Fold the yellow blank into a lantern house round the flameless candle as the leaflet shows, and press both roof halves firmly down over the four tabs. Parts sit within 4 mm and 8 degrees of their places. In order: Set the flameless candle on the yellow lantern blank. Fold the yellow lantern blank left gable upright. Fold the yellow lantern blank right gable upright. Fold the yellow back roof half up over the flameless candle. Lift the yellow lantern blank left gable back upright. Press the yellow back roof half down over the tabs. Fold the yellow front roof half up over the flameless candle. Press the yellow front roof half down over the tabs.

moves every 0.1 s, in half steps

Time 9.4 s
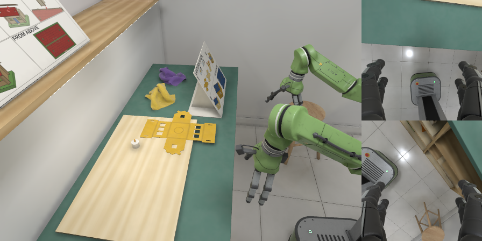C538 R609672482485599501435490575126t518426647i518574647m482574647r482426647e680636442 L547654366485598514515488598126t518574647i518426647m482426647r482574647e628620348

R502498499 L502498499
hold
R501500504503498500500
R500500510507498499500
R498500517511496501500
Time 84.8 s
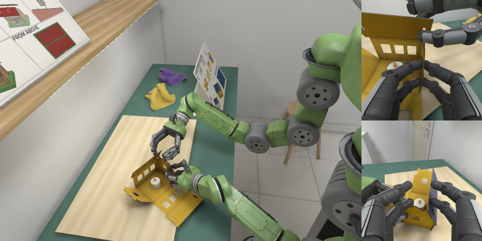C538 R470669409450536421414488550032t518476647i518524647m482524647r482476647e568669426 L480690403435541564568494573000t519507646i518495646m482493646r482505646e579678314

R505504494506494511500
R506508494511488522500
R506508494511488522500m500497499
R507504496509492516500
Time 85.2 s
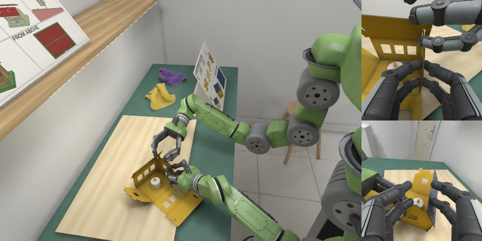C538 R471670408451535420413475543032t518476647i518524647m482524646r482476647e569670426 L480690403435541564568494573000t519507646i518495646m482493646r482505646e579678314

R505504496506494513500
R505504496505496509500
R503504497502498506500
R501504497501498502500m500497500r500499500
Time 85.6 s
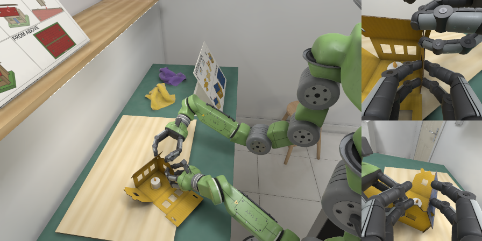C538 R472670408450534420414467539032t518476647i518524647m482524646r482477646e569670426 L480690403435541564568494573000t519507646i518495646m482493646r482505646e579678314

Rr500498500
hold
Lt500502498i500504497m500505496r500496497
Rr500497501 Lt500506499i500496500m500496500r500504500
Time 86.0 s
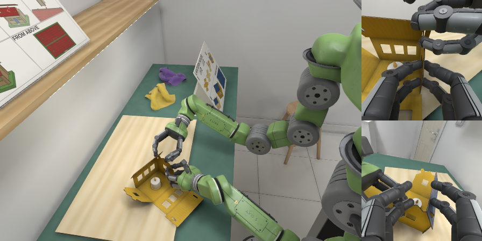C538 R472670408451534420414467539032t518476647i518524647m482524647r482477646e569670426 L480690403435541564568494573000t519507646i518495646m482493646r482505646e579678314

Lt500506498r500504499
Lt500506498i500495499m500495499r500505499
Rr500497501 Lt500510501i500495500m500495499r500505500
Lt500508502i500494500m500494500r500507501
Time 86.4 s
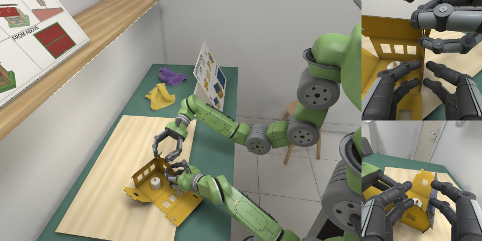C538 R472670408451534420414467539032t518476647i518524647m482524647r482477646e569670426 L480690403435541564568494573011t519516644i518490645m482488645r482511646e579678314

L500498500i500493501m500492502r500507501
Rr500496501 Li500493501m500493502r500507501
Lt500500501i500493501r500506500
Lm500497500r500504500
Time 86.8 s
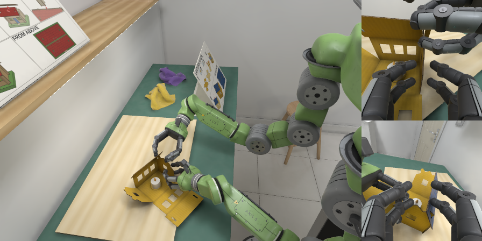C538 R472670408451534420414467539032t518476647i518524647m482524647r482477646e569670426 L480690403435541564568494573023t519521646i518482647m482480647r482519647e578678315

Li500497500
Lm500499500
Rr500495501
L505498496
L520496483
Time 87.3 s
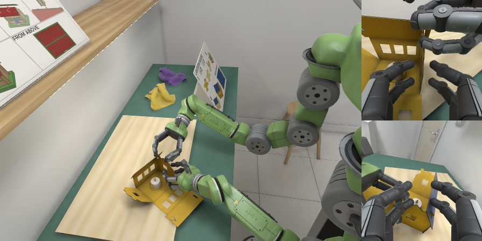C538 R472670408451534420414467539032t518476647i518524647m482524647r482477646e569670426 L480690403435541564568494573026t519521647i518479647m482479647r482521647e579678314

Rm500498500r500495502 L533494466
L531496452505498496500
L516498445512498492500
Rm500499499 L490502440520498490500
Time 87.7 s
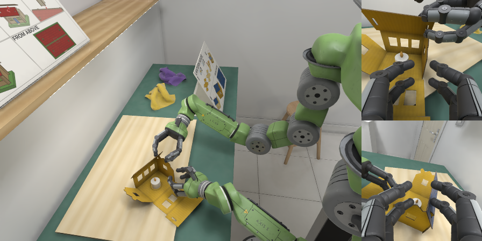C538 R472670408451534420414467539032t518476647i518524647m482524647r482477647e569670426 L486689394436540565567489573026t519521647i518479647m482479647r482521647e587678308

L467504441525496486500
Rr500494501 L455504443528496483500
L453504444528496483500
L453504445528496483500
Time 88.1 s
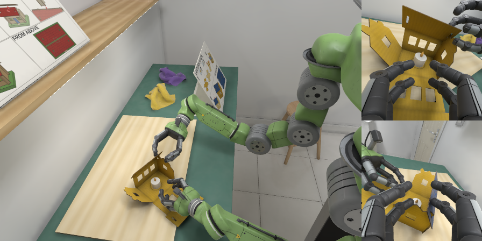C538 R472670408451534420414467539032t518476647i518524647m482524646r482477647e569670426 L477690381439534571563466570026t519521647i518479647m482479647r482521647e587679311

Rm500498500 L452502448529496485500
Rr500494501 L448504449527496485500
L448504454526496483500
Rm500497500 L453502458524496484500
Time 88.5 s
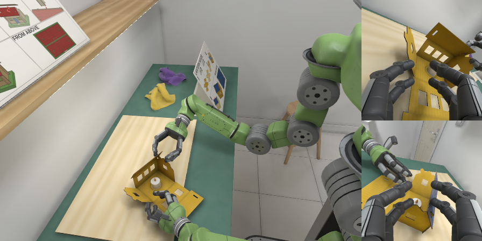C538 R472670408451534420414467539032t518476647i518524647m482525647r482477647e569670426 L465691371441526576555445562026t519521647i518479647m482479647r482521647e579680314

L464502465519498488500
L481500481511498494500
Rr500494501
hold
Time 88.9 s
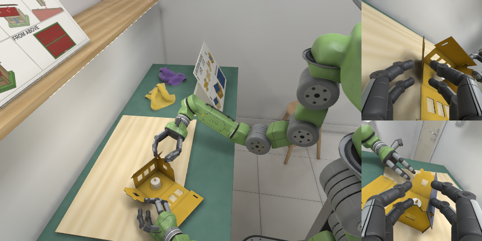C538 R472670408451534420414467539032t518476647i518524647m482524647r482476647e569670426 L460691366441522578551436557026t519521647i518479647m482479647r482521647e575680314

hold
hold
hold
Rr500493501 L491504511
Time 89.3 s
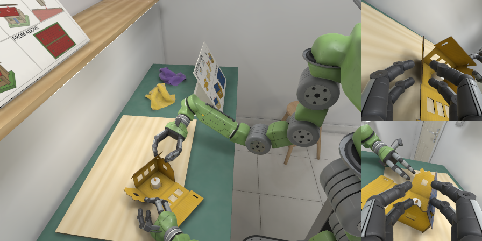C538 R472670408451534420414467539032t518476647i518524647m482524647r482476647e569670426 L460691366441522577551436558026t519521647i518479647m482479647r482521647e575680314

L484506524498500501500
L481506527
R502506499m500498499 L483508524
L484506524
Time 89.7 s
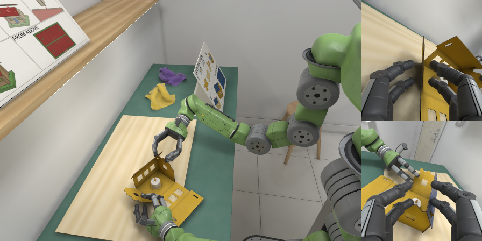C538 R472670408451534420414467539032t518476647i518524647m482524647r482476646e569670426 L456692372441523577552437558026t519521647i518479647m482479646r482521647e570680315

L485504519
L492506513
hold
hold
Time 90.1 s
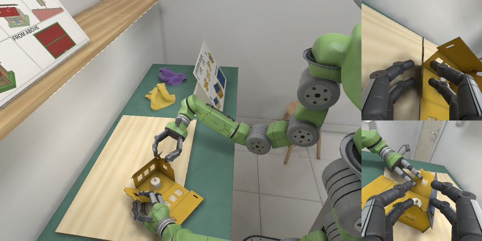C538 R472670408451534420414467539032t518476647i518524647m482524646r482476646e569670426 L454693374441523577551438559026t519521647i518479647m482480646r482521647e568680316

L502504499t500497500i500503500m500502500r500497500
Lt500495500i500505500m500504500r500495500
Lt500495500i500505500m500504500r500495500
Lt500495500i500505500m500504500r500495500
Lt500495500i500505500m500504500r500495500
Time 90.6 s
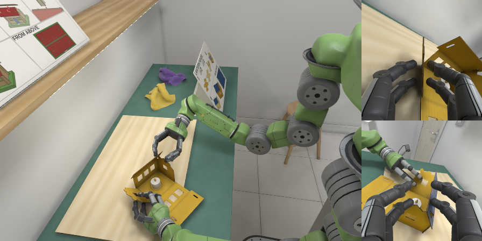C538 R472670408451534420414467539032t518476647i518524647m482524646r482476646e569670426 L454693374441524577551438559017t519516647i518483647m482484646r482517647e568680316

Lt500495500i500505500m500504500r500495500
Rm500498500 Lt500495500i500505500m500504500r500495500
Lt500495500i500505500m500504500r500495500
Rr500493502 Lt500495500i500505500m500504500r500495500
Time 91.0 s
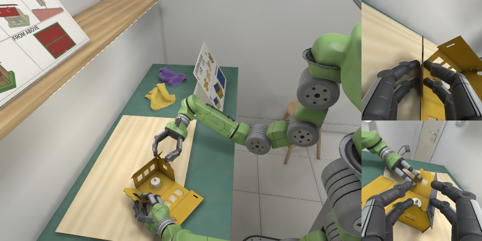C538 R472670408451534420414467539032t518476647i518524647m482524647r482476646e569670426 L454693375441523577551437558003t519509647i518490647m482489646r482510647e568680316

Lt500495500i500505500m500504500r500495500
Li500501500m500505500r500495500
Lt500499499i500503499m500501500r500498499
Lt500492496i500514494m500511495r500488494
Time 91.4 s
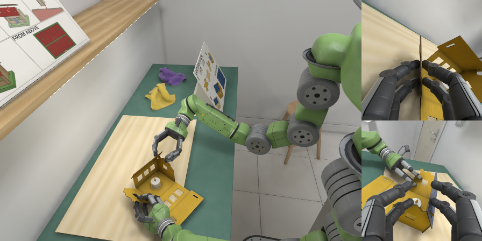C538 R472670408451534420414467539032t518476647i518524647m482524647r482476647e569670426 L454693375441523577551437558000t519506647i518491648m482492647r482508648e568680316

Rm500497500 Lt500485491i500525486m500521488r500478487
Rr500493501 Lt500480488i500530481m500527483r500471482
L502498499499500503500i500529482m500525484
L504496501489500512500t500481489m500525485
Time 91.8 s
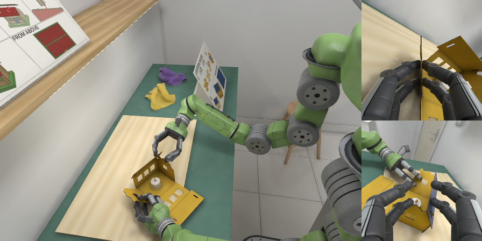C538 R472670408451534420414467539032t518476647i518524647m482524647r482476647e569670426 L454693375440523577552437558000t519505646i518493646m482494645r482506646e568680316

L506492505477502522500
Rm500498499 L509490508474502525500
L509492510474500523500
L509492510474500523500
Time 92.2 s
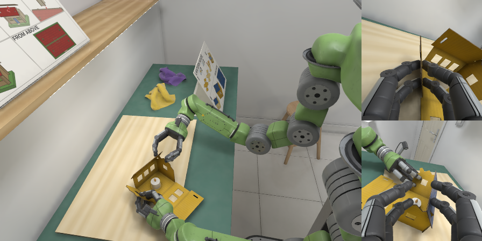C538 R472670408451534420414467539032t518476647i518524647m482524647r482476647e569670426 L456692376437526573561458567000t519505646i518493646m482495645r482507646e571680316

L511494509474500523500
L511494509476500522500
L511494509476500522500
L512496511474500523500
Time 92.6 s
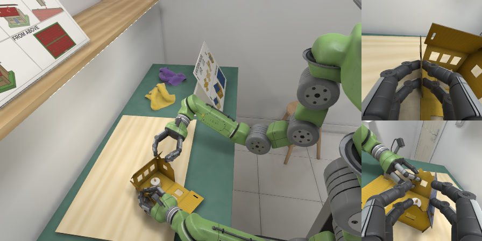C538 R472670408451534420414467539032t518476647i518524647m482524647r482476647e569670426 L458691379432528568566482573000t519505646i518493646m482495645r482507646e574680316

L511498509476502522500
L509498508480502517500
L506498506485500513500
hold
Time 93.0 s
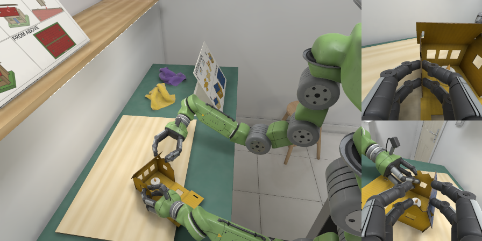C538 R472670408451534420414467539032t518476647i518524647m482524647r482476647e569670426 L460690381429529564567502574000t519505646i518493646m482495645r482507646e577680315

hold
hold
L502500499497500503500
L502500499495500504500
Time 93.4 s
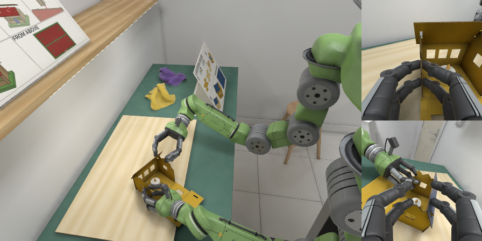C538 R472670408451534420414467539032t518476647i518524647m482524647r482476647e569670426 L460690381428529563567505574000t519505646i518493646m482495645r482507646e577680315

L502500499
Rr500494501
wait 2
R504506499t500505500i500495500m500499500r500503501
R506506498499500498500r500504500
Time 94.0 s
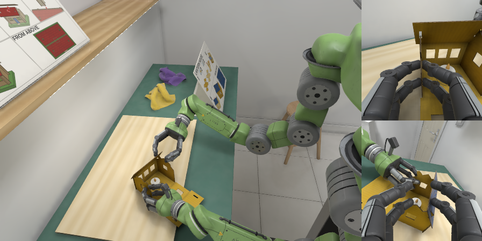C538 R472670408451534420414467539028t518478647i518522647m482525647r482477647e569670426 L460690381428530563567505574000t519505646i518493646m482495645r482507646e577680315

R508506498t500505500i500495500m500499500r500505500
R506506498t500501499i500498499m500495499r500503499
R504504499t500503499i500494498m500489497r500506498
R504504499499500498500t500506497i500490496m500484495r500510496
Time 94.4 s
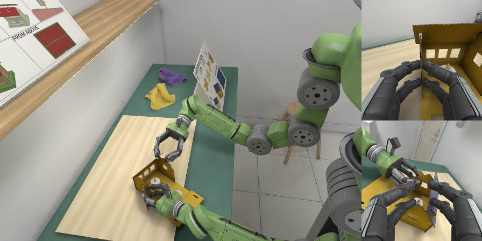C538 R473670407451534419414468539021t518482646i518518646m482524647r482481646e570671425 L460690381428530563567505574000t519505646i518493646m482495645r482507646e577680315

Ri500490496m500485495r500510496
Rt500506498i500491497m500487496r500511496
Ri500495499
Rt500503500r500509498 Lt500482490m500524486
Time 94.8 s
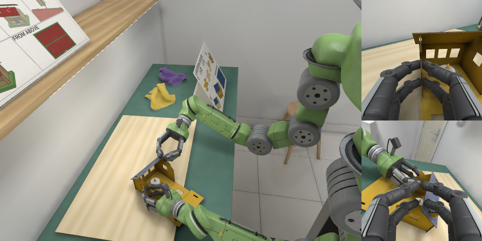C538 R473670407452534419413469539002t518489643i518507642m482512643r482487644e570671425 L460690381428530563567505574000t519505646i518493646m482495645r482507646e577680315

Rt500493503i500511504m500507503r500494503
R498500501501502496500m500508504r500492503
R496500499498504486500m500509504r500492503
R494500495494506481500t500498501m500503501e488500502 Le500498500
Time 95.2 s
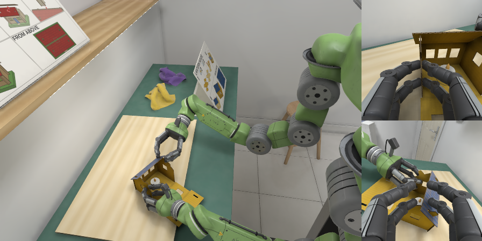C538 R473670407452535420413473540018t518483646i518517646m482519647r482483646e569670426 L460690381428530563567505574000t519505646i518493646m482495645r482507646e577680315

R494498495494506481500i500501501m500499500r500494503
R496498493495508477500r500495502
R494496489497512471500
R496496487500514466500
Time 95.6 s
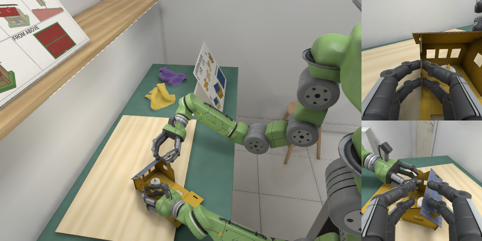C538 R471670406454542422412493548020t518482647i518518647m482518647r482478648e567669425 L460690381428530563567505574000t519505646i518493646m482495645r482506646e577680315

R496496489502514466500r500502499
R500498492502512474500r500504498
R501504496m500499499
R503508497
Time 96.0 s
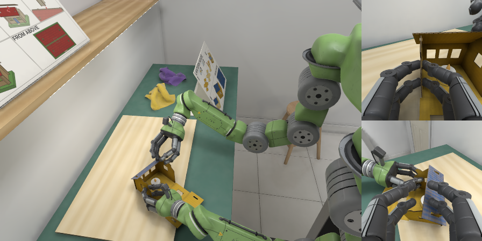C538 R471670404456550425416505554020t518482647i518518647m482520647r482481647e565667425 L460690381428530563567505574000t519505646i518493646m482494645r482506646e577680315

R503510497499500498500
R501512497m500497499
R502512499
R504512499m500497500
hold
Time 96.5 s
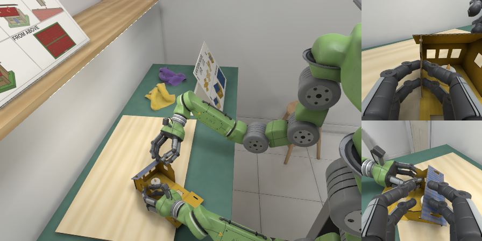C538 R471671404455549425416505554020t518482647i518518647m482519646r482482646e565667425 L460690381428530563567505574000t519505646i518493646m482494645r482506646e577680315

R504510499
R502504499m500496500
R502496499
R502484499m500496500
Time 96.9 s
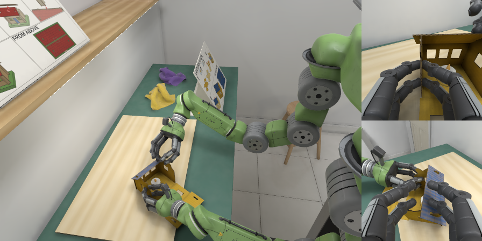C538 R471670404456550425416506554020t518482647i518518647m482517647r482482646e565667425 L460690381428530563567505574000t519505646i518493646m482494645r482506646e577680315

R500480500
R500486500m500501500
R502494499
Rm500502500
hold
